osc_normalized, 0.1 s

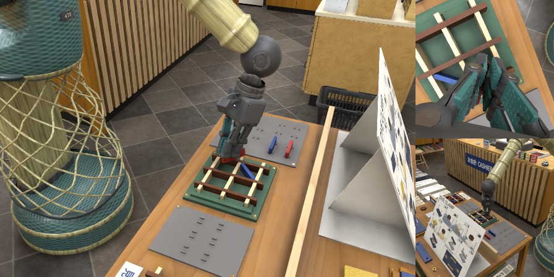R 878 -298 70, -18 -20 -96, -73 68 -1, 7. Camera 1061 -937 575, -28 76 -58, 93 36 2

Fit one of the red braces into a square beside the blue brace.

[-0.013, -0.025, 0.000, -0.001, -0.001, -0.021, 1.00]
